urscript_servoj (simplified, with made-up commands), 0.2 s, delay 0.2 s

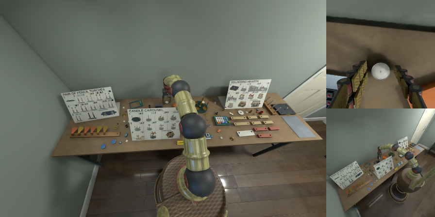R joints 13 54 23 50 0 53 -3, 781 -169 26, -1 0 -100, -17 -99 0, 56. Torso joints 273. Base. Camera 52 162 937, 57 -22 -79, -36 -93 0
servoj([0.2222, 0.9473, 0.4004, 0.8655, -0.0018, 0.9297, -0.0511])
rq_move(146)
set_torso([0.273])
set_base([0.000, 0.000, 0.0000])

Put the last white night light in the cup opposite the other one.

rq_move(194)
set_base([0.000, 0.000, -0.0004])
